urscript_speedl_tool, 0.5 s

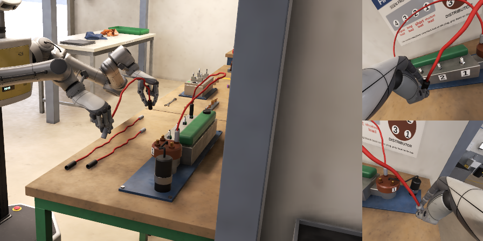R -224 482 1344, 24 95 19, 82 -9 -57, 4, tips 16 36 134, 17 63 135, 7 49 67, -11 47 60. L -103 496 1753, 12 97 -20, -99 12 -4, 4, tips 16 -37 134, 17 -65 135, 7 -48 68, -11 -47 60. Base. Camera 673, 2 31 95, 100 -6 0

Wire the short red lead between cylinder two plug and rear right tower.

speedl(in_tool([0.086, 0.034, -0.043, -0.04, 0.63, 0.24]), a=5) # right
rq_move(255) # right
set_thumb([-0.001, -0.007, 0.002]) # right
set_index([-0.001, 0.008, 0.004]) # right
set_middle([0.000, 0.000, 0.000]) # right
set_ring([0.000, 0.000, 0.000]) # right
speedl(in_tool([0.009, -0.042, -0.057, 0.04, 0.58, -0.28]), a=5) # left
rq_move(255) # left
set_thumb([0.000, 0.000, 0.000]) # left
set_index([0.000, 0.000, 0.000]) # left
set_middle([0.000, 0.000, 0.000]) # left
set_ring([0.000, 0.000, 0.000]) # left
set_base([0.000, 0.000, 0.000])
